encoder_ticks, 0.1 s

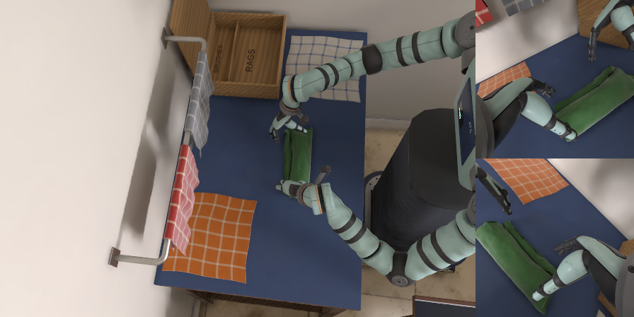R joints 57 17 -28 79 81 -116 76, 541 -44 88, -44 15 -89, 89 18 -41, 81, tips 13 -10 104, 18 88 105, 4 89 105. L joints 33 26 -18 105 67 -96 71, 512 114 75, -15 -41 -90, -99 7 14, 78, tips 13 6 105, 18 -85 106, 3 -84 105. Torso joints 237. Base. Camera 519 560 1364, 13 -37 -92, -99 -12 -9
2691,2244,1731,2942,2965,731,2915,81,13,-10,104,18,88,105,4,89,105,2419,2346,1842,3248,2806,955,2859,78,13,6,105,18,-85,106,3,-84,105,237,0,0,2048

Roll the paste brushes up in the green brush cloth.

2711,2220,1723,2898,2973,724,2952,81,13,-9,104,18,88,105,4,88,105,2401,2341,1845,3249,2797,980,2849,78,13,5,104,18,-84,106,3,-85,106,237,0,0,2048
